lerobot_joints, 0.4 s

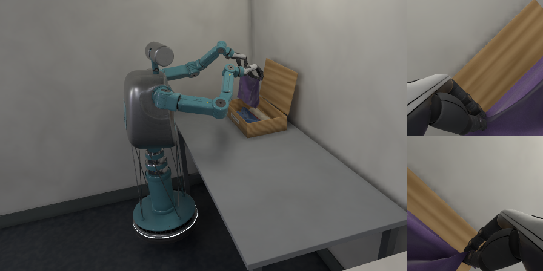R joints 83 26 -54 97 11 -73 54, 697 -131 346, 66 0 -75, 75 0 66, 0, tips 14 42 124, 21 50 125, 2 46 125. L joints 94 14 -47 72 34 -87 36, 698 120 339, 23 -1 -97, -97 3 -24, 0, tips 15 -40 126, 21 -51 126, 2 -49 125. Torso joints 260. Base. Camera -161 -1946 963, 22 87 -44, 95 -29 -8
{"right_j1.pos": 82.8, "right_j2.pos": 26.0, "right_j3.pos": -53.9, "right_j4.pos": 97.3, "right_j5.pos": 11.3, "right_j6.pos": -73.3, "right_j7.pos": 54.2, "right_grip.pos": 0, "right_thumb_x.pos": 13.8, "right_thumb_y.pos": 41.8, "right_thumb_z.pos": 124.3, "right_index_x.pos": 21.5, "right_index_y.pos": 49.5, "right_index_z.pos": 125.1, "right_middle_x.pos": 2.5, "right_middle_y.pos": 46.1, "right_middle_z.pos": 125.0, "left_j1.pos": 93.7, "left_j2.pos": 14.3, "left_j3.pos": -47.3, "left_j4.pos": 72.0, "left_j5.pos": 34.2, "left_j6.pos": -87.1, "left_j7.pos": 35.8, "left_grip.pos": 0, "left_thumb_x.pos": 14.7, "left_thumb_y.pos": -39.9, "left_thumb_z.pos": 125.5, "left_index_x.pos": 20.7, "left_index_y.pos": -51.1, "left_index_z.pos": 125.9, "left_middle_x.pos": 2.4, "left_middle_y.pos": -48.6, "left_middle_z.pos": 125.2, "t1.pos": 259.8, "forward.pos": 0.0, "left.pos": 0.0, "turn_left.pos": 0.0}

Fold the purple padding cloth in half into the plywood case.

{"right_j1.pos": 83.9, "right_j2.pos": 23.0, "right_j3.pos": -54.1, "right_j4.pos": 88.0, "right_j5.pos": 11.4, "right_j6.pos": -67.8, "right_j7.pos": 52.1, "right_grip.pos": 0, "right_thumb_x.pos": 18.5, "right_thumb_y.pos": 70.4, "right_thumb_z.pos": 110.4, "right_index_x.pos": 19.6, "right_index_y.pos": 32.6, "right_index_z.pos": 116.8, "right_middle_x.pos": 4.6, "right_middle_y.pos": 36.9, "right_middle_z.pos": 119.5, "left_j1.pos": 93.9, "left_j2.pos": 11.9, "left_j3.pos": -47.9, "left_j4.pos": 63.8, "left_j5.pos": 32.0, "left_j6.pos": -79.3, "left_j7.pos": 33.4, "left_grip.pos": 0, "left_thumb_x.pos": 18.5, "left_thumb_y.pos": -72.7, "left_thumb_z.pos": 110.5, "left_index_x.pos": 19.1, "left_index_y.pos": -29.7, "left_index_z.pos": 115.8, "left_middle_x.pos": 4.8, "left_middle_y.pos": -39.3, "left_middle_z.pos": 120.0, "t1.pos": 259.8, "forward.pos": -0.1, "left.pos": 0.0, "turn_left.pos": 0.0}
